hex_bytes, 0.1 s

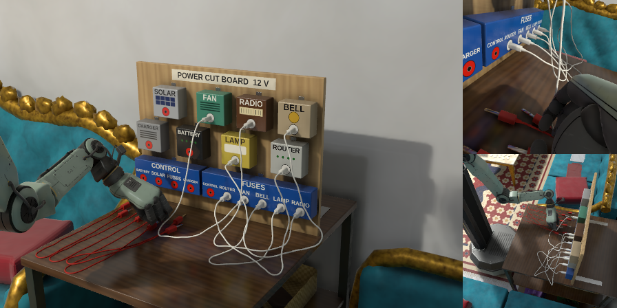R -221 662 1461, 21 93 31, 86 -3 -51, 5, tips 22 39 129, 24 74 131, 8 52 90, -13 48 80. Base. Camera 694, 0 31 95, 100 1 0

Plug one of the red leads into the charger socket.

86C86681E8A57D67E2F50800800800800800800800800800800800800800800800
